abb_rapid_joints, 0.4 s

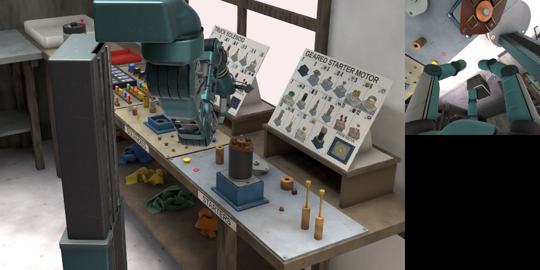R joints -82 41 94 -15 -105 -156, 167 493 243, -11 -7 -99, -63 -76 12, 54, tips 0 -22 153, 18 10 153, -54 31 153. Torso joints 779. Base. Camera 182 -1231 951, -3 92 -40, 100 3 0
MoveAbsJ [-81.7,40.9,94.3,-15.4,-104.7,-155.7], vmax, fine, tool0;
g_MoveTo 53.6;
Set_thumb [0.0,-21.9,152.8];
Set_index [18.1,10.5,153.1];
Set_middle [-54.1,31.3,152.9];
Set_torso [778.7];
Set_base [0.0,0.0,0.0];

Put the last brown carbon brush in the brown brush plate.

MoveAbsJ [-81.7,41.7,94.8,-15.6,-105.9,-156.0], vmax, fine, tool0;
g_MoveTo 54.0;
Set_index [18.2,10.5,153.0];
Set_middle [-54.7,31.0,152.9];
Set_torso [746.7];
